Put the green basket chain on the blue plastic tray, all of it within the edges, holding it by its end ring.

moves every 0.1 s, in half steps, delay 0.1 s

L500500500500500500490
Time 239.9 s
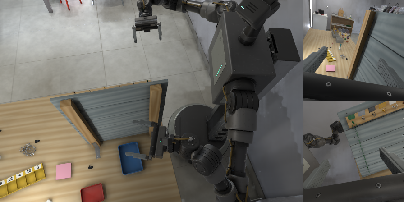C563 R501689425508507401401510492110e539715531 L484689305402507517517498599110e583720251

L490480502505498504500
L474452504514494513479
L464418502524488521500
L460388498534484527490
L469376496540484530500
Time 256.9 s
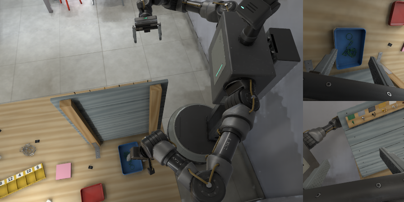C563 R501689425508507401401510492110e539715531 L487760300466594497406465495070e547675257

hold
hold
hold
hold
hold
hold
L500500500
done
